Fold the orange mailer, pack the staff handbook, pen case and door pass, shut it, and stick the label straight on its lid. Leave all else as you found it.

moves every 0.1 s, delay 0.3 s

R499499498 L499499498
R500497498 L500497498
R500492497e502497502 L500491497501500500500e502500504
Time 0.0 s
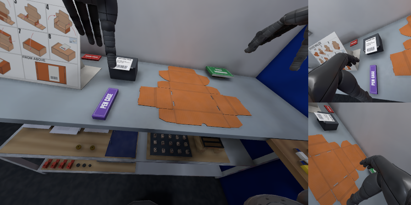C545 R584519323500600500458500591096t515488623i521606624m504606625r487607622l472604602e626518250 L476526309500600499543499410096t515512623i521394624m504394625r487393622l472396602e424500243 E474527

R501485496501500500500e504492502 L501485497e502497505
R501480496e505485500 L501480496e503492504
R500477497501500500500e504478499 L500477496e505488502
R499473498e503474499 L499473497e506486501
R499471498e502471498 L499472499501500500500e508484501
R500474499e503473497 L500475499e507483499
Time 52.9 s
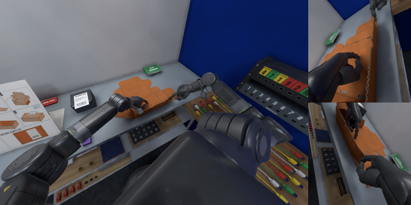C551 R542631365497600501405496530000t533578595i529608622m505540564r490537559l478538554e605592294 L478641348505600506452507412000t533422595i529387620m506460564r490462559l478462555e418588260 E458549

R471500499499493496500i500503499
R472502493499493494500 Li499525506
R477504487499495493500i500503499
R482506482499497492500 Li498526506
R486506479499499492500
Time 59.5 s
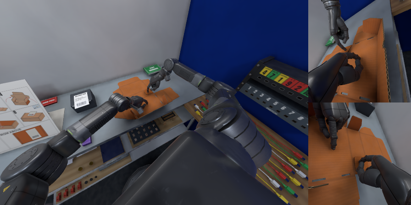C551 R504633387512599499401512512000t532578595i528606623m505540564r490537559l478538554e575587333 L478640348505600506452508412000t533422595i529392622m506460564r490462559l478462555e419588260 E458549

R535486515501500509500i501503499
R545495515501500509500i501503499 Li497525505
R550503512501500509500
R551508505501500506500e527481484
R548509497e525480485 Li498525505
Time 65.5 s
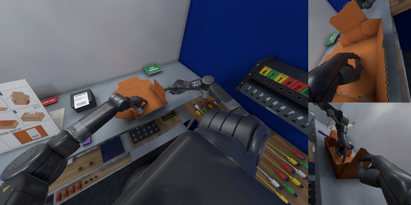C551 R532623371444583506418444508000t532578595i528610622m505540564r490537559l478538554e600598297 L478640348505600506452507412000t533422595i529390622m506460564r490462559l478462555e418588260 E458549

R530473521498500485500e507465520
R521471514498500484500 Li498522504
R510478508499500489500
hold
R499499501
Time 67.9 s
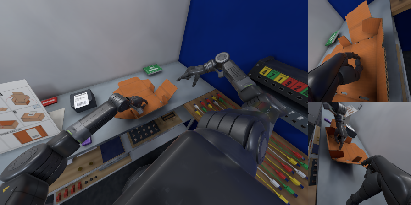C551 R552611382469595504406469510072t515487623i515606624m506544574r490540566l478539559e603583307 L478640348505600506452507412000t533422595i529390621m506460564r490462559l478462555e418588260 E458549

Re487520504
Rt500501500i500495501e486519505 Li498521505
R489491503501496498500t500507502i500488502
R475479506503491496500t500512501i500483501
R460477509504487494500t500515501i500486501 Li499520505
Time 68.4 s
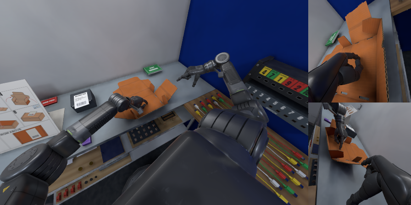C551 R552611382469595503406469510071t515488623i515605624m506544574r490540566l478539559e597593309 L478640348505600506452508413000t533422595i528390622m506460564r490462559l478462555e418588260 E458549

R452487511505487494500t500512500i500488500
R450496511505487494500t500511500i500488500
R452501510504488495500t499512500i499489500e485478527 Li498520504
R455504510504489495500t500512500i500488500e479485527 Li498519504
R457506510504489496500t500510500i500488500
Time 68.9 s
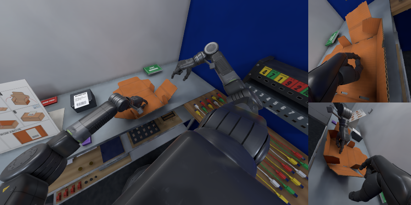C551 R534604386477597504403478488043t515505624i515583626m506544574r490540566l478539559e593582322 L478640348505600506452507412000t533422595i529390622m506460564r490462559l478462555e418588260 E458549

R456508510504489496500t500509500i500487500 Li498520504
R453512510505488496500t500509500i500487500
R451515511505487495500t500510500i500494500 Li498521505
R454519510504489495500t500511500i500495500
R460524508503492496500t500503499i500497499 Li498521505
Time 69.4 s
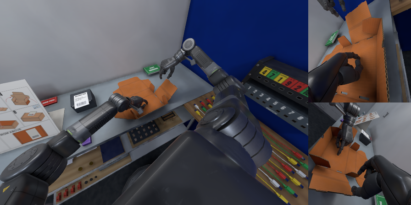C551 R512608391485599507406488467018t515521625i515564626m506544574r490540566l478539559e577581335 L478640348505600506452507412000t533422595i529390621m506460564r490462559l478462555e418588260 E458549

R475529505502496498500t501509497i502488496m500500499r500500499l501501499
R490530502t500502500i500499500m501500500r500500501l501500500
R499528500t500502501
R500522500t499500501i499506502r500500501l500500501 Li497522506
R499515500t500503499i500498499
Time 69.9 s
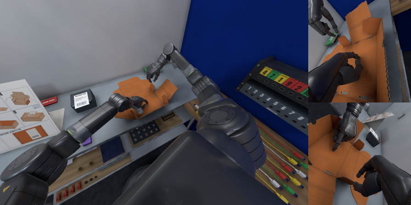C551 R497621394489599510411495456001t516533623i517554624m506544574r490540565l479539559e561587340 L478640348505600506452508413000t533422595i529390621m506460564r490462559l478462555e419588260 E458549

R498510499t500502500i500501500
Rm499500500
R499502500
hold
hold
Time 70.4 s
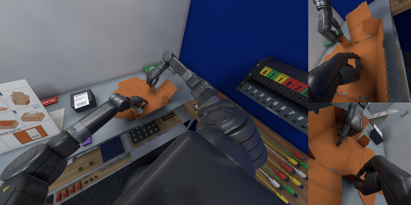C551 R496628394489599510410495456003t515534624i516558625m507544574r490540566l479539560e560590339 L478640348505600506452508413000t533422595i529390622m506460564r490462559l478462555e418588260 E458549

hold
Rt500505500i501495500
R499499500
Rt500505500 Li497521505
Rt500505500i500495500
R499499499t500505500
R499498497t501513495i502487495m500500499r500500498l500500499
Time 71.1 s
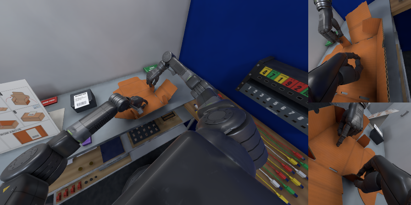C551 R496628394489599510410495456000t515538625i517555626m506544574r490540566l479539560e560590339 L478640348505600506452508413000t533422595i529390622m506460564r490462559l478462555e418588260 E458549

R500497495501500500500t503526487i505474486m501500497r500500497l500500497 L496516496493500506500i498521504
R502496494t506537478i508465476l501500497
R504494491501500501500i507467477m500500497r500500497
R506493488501500501500t506538479i508464477m500500497r500500497l501501497
R508493486502500501500t506536480m500500497 Li497521505
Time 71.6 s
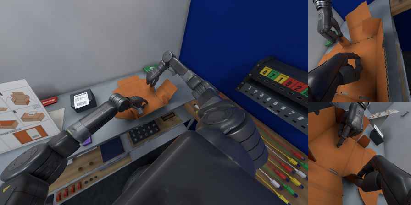C551 R497628392489599511410495456000t515540624i517552625m506544572r490540564l479539557e563590338 L478640348505600506452508413000t533422595i529391621m506460564r490462559l478462555e419588260 E458549

R509494484503499502500m500500497r500500497
R510496483504499502500t507534481i509461476m500500497r500500497l500500498
R510498482505500502500
R509501482505500502500i509461475m500500497r500501497l500500498
R509504482504499503500e527492485 Li494519505
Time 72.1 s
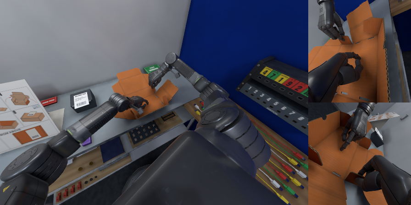C551 R500626386486598517411495456000t514543623i516554626m506544568r490540560l479540554e573590333 L479640347505600506451508413000t533422595i531392622m506460564r490462559l478462555e418588260 E458549

R508507483504499502500m500500497l500501498e524493486
R508510484504499502500 L494517496i493519505
R507512486504499502500m500501498r499501499 Li494518504
R506513488503499501500 Li494519504
R504513491
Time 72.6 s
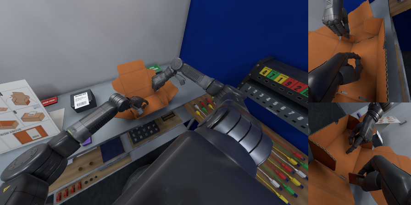C551 R504627380481594527411495455000t514543623i516554626m506544564r490541557l478541551e586587326 L479640347505600506451508413000t533422595i530391622m506460564r490462559l478462555e418588260 E458549

R502512494500500499500i509460474r500502499l500501500 Li494519505
R501509497499500499500 L493513499
R500508498 L494508501
L496502503
L496497503i495517504
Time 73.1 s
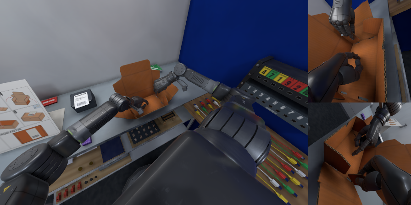C551 R506630377479593531411495455000t514543623i516554626m506545563r490543556l478542551e590587322 L478640348505600505451507413000t533422595i529390622m506460564r490462559l478462555e418588261 E458549

L496490502i495517503
Rt507532482i509461475 L496483501
L497476494500503501500i500504500
L497474481503511498500i504489498e477489492
L491475472505516497500i504485497e465485485
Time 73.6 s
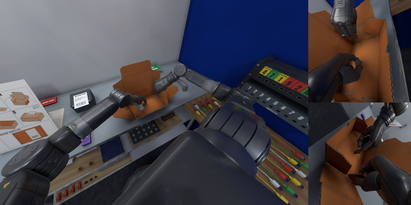C551 R506630376479593531411494455000t514543623i516554626m506545563r490543556l478542551e590587321 L478635348501600501452501412000t533422595i524410626m506460564r490462559l478462555e420584262 E458549

L483476471506518496500i504487497e462486480
L475478474506518496500i502489497e465493476
L470482478505517496500e470500475
L474487484504512496500e478502480
L485494492502506498500
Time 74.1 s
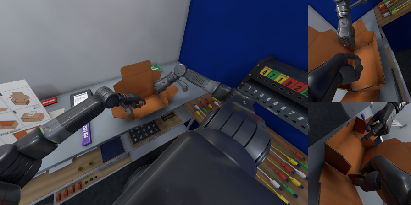C551 R506630376479593531411495455000t514543623i516554626m506545563r490543556l478542551e590587321 L472623336506599509431511428000t533422595i528394623m506460564r490462559l478462555e404579254 E458549

hold
hold
hold
hold
L498500499
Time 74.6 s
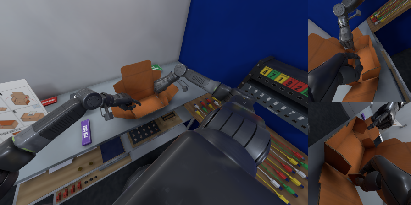C551 R506630376479593531411494455000t514543623i516554626m506545563r490543556l478542551e591587321 L466620332511599512424516437000t533422595i529390622m506460564r490462559l478462555e398579249 E458549

L497500499
hold
hold
hold
R501508498 L499508500500503500500
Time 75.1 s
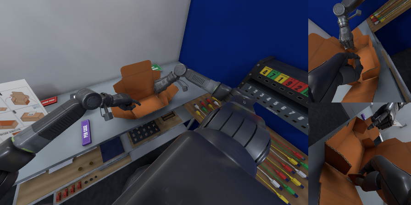C551 R506630376479593531411495455000t514543623i516554626m506545563r490543556l478542551e591587321 L466620332511599511424515437000t533422595i529390622m506460564r490462559l478462555e398579248 E458549

R502510496 L498516501500505500500
R502510496 L498518501
Rt507532483i509460474 L499514501
L498509505
L497506509
L497505511
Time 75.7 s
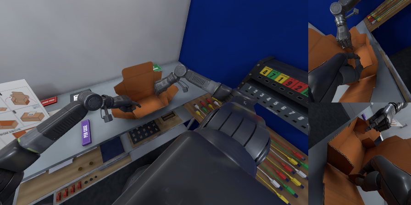C551 R507631375479593531411495455000t515543623i516554626m506545563r490543556l478542551e591587320 L465625332511599511421515440000t533422595i529390622m506460564r490462559l478462555e399583248 E458549

L497505511
L497506512
L497506511t500502502
L497507511
L496508510t500502503
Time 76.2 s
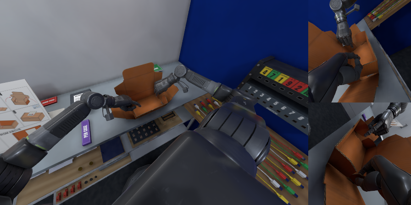C551 R507631375479593531411495455000t515543623i516554626m506545563r490543556l478542551e591587320 L464628337511599511422516440000t532421593i529390622m506460564r490462559l478462555e403584251 E458549

Ri510459473 L496509510
L495510508t501503503
L497510505499500500500t501503503
L498509501
L498508499
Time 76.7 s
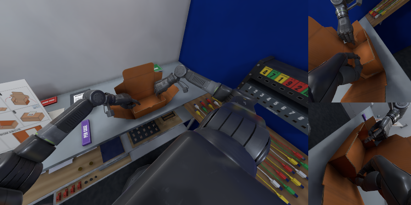C551 R507631375479593531411495455000t515543623i516554626m506545563r490543556l478542551e591587320 L463631343511599511422516440000t532421594i529390622m506460564r490462559l478462555e407585254 E458549

hold
Lt500503504
hold
Lt500504505
Lr499500500
hold
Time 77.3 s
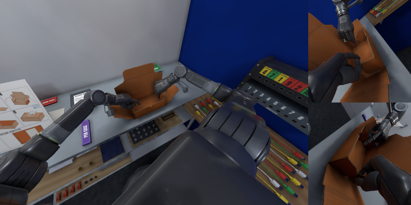C551 R507631375479593531411495455000t515543623i516554626m506545563r490543556l478542551e591587320 L463632344512599511422516440000t532421593i529390622m506460564r490462558l478462555e408586255 E458549

R499500500500500500500
Lt501505506r500500501
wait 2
R499499500500500500500
hold
Lr501500500
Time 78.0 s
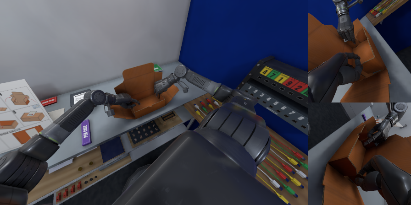C551 R507631375478593531411494455000t515543624i516554626m506545563r490543556l478542551e591587320 L463632344512599511422517440000t533422594i529390622m506460564r490463559l478462555e408586254 E458549

L498508498
hold
Rt503516493i504477490
Rt500499500i500501500 Lt500504504
Rt500499500i500502500
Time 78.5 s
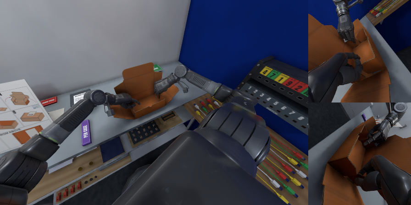C551 R507631375478592531411494455000t515542624i516553626m506545563r490543556l478542551e591587320 L463632344512599512422517440000t533422595i529390622m506460564r491463559l478462555e408586254 E458549

Rt500499500i499503500
R499500500t500498500i499502500 Lr499499501
Rt500498500i499502500
Rt500491500i499508500m500499504r500498504l501498502
Rt500486500i499512499r500499503l500499503
Rt500486500i499512499m500499508r500498507l501498506 Lt500504504
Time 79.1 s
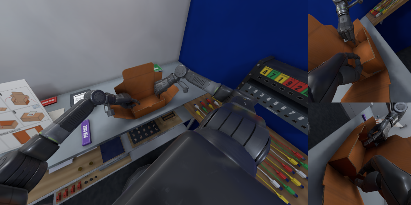C551 R507631375478593531411494455000t515539624i516557626m506545563r490543556l478542551e591587320 L463632344512599512422517440000t533422595i529390622m506460564r490462559l478462555e408586254 E458549

Rm500500505r500500504l500499504
Rm500500504r500500504
Rm500500502r500500502l500500502
R499497500499500499500m500500502r500500502 Lr501500500
R499494499m500500502
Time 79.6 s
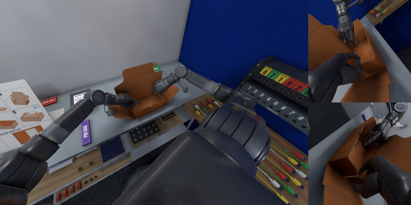C551 R507631375478593531411494455018t515524624i515570625m507544570r490541563l478540557e591587320 L463632344512599512422517440000t533422595i529390622m506460564r490462559l478462555e408586254 E458549

R499484499499500499500m500500502r500500502l501500501 Lt500503504
R499471499m500500502r500499501
R504459497498501502500r500499501l500500501
R512456491495503506500r500499501l500499501 Lr500501500
R524461490492504509500
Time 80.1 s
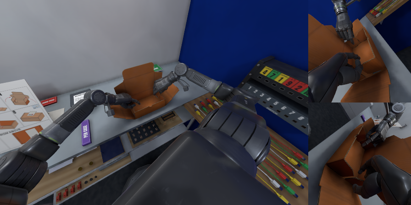C551 R507625374479593530411495455019t515523624i515571625m507543573r490541565l479540559e592584321 L463632344512599512422517440000t533422595i529390622m506460564r491462559l478462555e408586254 E458549

R537471495491504510500 Lr499500500
R547482503491505510500
R551494510490505510500
R551504515490504510500
R550511518490504510500
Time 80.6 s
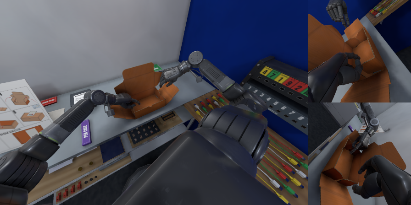C551 R521607372467592521410476463019t515523624i515571625m507543574r490540566l479539560e597588312 L463632344512599512422517440000t532422595i529390622m506460564r490463558l478462555e408586254 E458549

R548516520491505509500e498501502
R545521522491505509500e496497509 Lt501503503
R540527524492504508500e491494517
R530534525493503507500
R518529520496502504500
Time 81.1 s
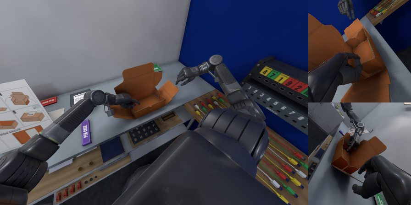C551 R546613380451587509414455476019t515523624i515571625m507543574r490540566l479539560e596591311 L462632344512599512422517440000t532422595i529390622m506460564r490463558l478462555e408586254 E458549

R507516510
Lr501499501
R499500499
L498508498498500500500
L498508498
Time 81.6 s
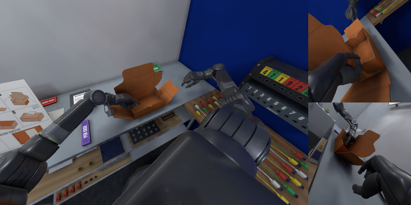C551 R555623388445584505417447481019t515523624i515571625m507543574r490540566l479539560e590590319 L462632344512599512422517440000t533422594i529390622m506460564r490462558l478462555e407586254 E458549

Lr500500501
Lt501502503
Ri500500501
Rt500495502i501507502m499500507
Rt500483502i503518502m498505525
Rt500472501i506528500m497528545
Rt501470498i505525498m501559543 Lr499500500
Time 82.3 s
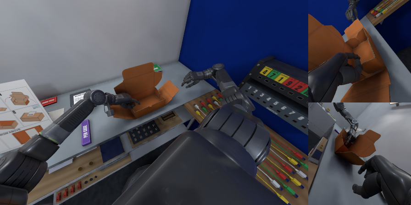C551 R555623388446584505417447481019t515523624i515571626m507543574r490540566l479539560e590590319 L462632344512599512422517440000t533422595i529390622m506460564r490462559l478462555e407586254 E458549

Ri503516497m504555527
Ri503508498m500534507
Rt500496499m500515499
Lt501503502
hold
